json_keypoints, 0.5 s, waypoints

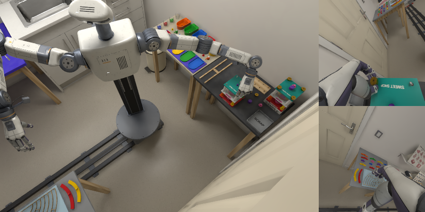R 391 -487 405, 0 0 -100, 100 0 0, 96, tips 15 -12 123, 21 106 124, 4 106 125, -13 107 122, -28 104 102. L 392 690 166, 0 0 -100, -77 64 0, 19, tips 16 -29 124, 24 -64 126, 7 -62 125, -10 -42 56, -22 -42 51. Base. Camera 891 60 1276, -46 9 -88, 30 95 -6
{"right": {"points": [390.5, -487.2, 524.7, 332.5, -487.2, 404.8, 448.5, -487.1, 404.7], "thumb": [14.9, -12.0, 123.1], "index": [21.1, 105.6, 124.2], "middle": [3.9, 106.3, 125.3], "ring": [-12.6, 106.7, 121.6], "little": [-28.1, 104.4, 102.2]}, "left": {"points": [392.3, 690.3, 286.4, 377.0, 702.5, 166.4, 407.3, 677.1, 166.4], "thumb": [15.5, -28.6, 124.3], "index": [24.2, -63.8, 125.8], "middle": [6.6, -62.3, 125.2], "ring": [-10.0, -42.4, 56.0], "little": [-21.8, -41.9, 50.6]}, "base": [0.0, 0.0, 0.000]}

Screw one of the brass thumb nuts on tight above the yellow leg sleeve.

{"right": {"points": [390.4, -487.4, 524.7, 332.4, -487.3, 404.7, 448.4, -487.2, 404.7]}, "left": {"points": [392.3, 690.2, 285.6, 365.6, 691.0, 165.7, 417.9, 688.3, 165.4], "thumb": [15.4, -23.2, 124.3], "index": [24.2, -69.9, 125.7], "middle": [6.6, -69.6, 125.0], "ring": [-10.0, -40.4, 60.3], "little": [-21.4, -40.3, 55.4]}}
